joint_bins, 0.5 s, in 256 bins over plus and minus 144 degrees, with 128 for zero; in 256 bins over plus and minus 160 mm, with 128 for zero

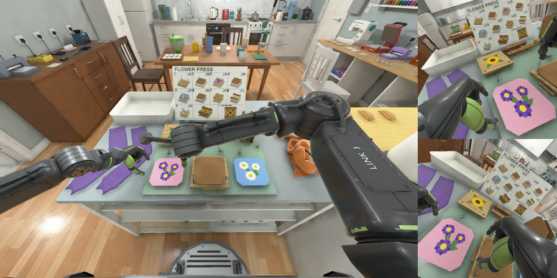R joints 95 8 -96 111 56 -87 110, 414 87 923, -1 13 -99, 100 -3 -2, 36, tips 15 12 125, 15 83 126, 6 43 74, -10 40 66, -22 39 60. L joints 25 79 -39 127 58 -46 58, 416 260 865, 0 -37 -93, -100 0 0, 36, tips 15 -12 125, 15 -82 125, 6 -44 74, -10 -40 66, -22 -40 60. Torso joints 370. Base. Head 0 46. Camera 102 3 1340, 70 0 -72, 0 -100 0

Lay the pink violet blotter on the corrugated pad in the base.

123 126 123 126 121 130 129 94 128 124 128 128 129 128 128 128 128 128 128 129 128 128 128 128 128 128 128 128 128 128 96 128 128 128 128 128 128 128 128 128 128 128 128 128 128 128 128 128 128 128 128 128
